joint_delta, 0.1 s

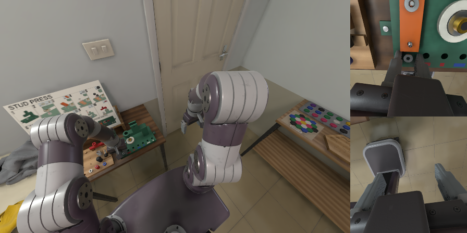R joints 29 -9 19 127 0 43 -29, 276 -309 195, 0 0 -100, 0 -100 0, 94. L joints -15 36 22 100 0 22 6, 431 92 12, 0 0 -100, -15 -99 0, 26. Torso joints 643. Base. Camera 7 -40 734, 54 -33 -77, -52 -86 0

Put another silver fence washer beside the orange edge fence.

L500501500499500500500497
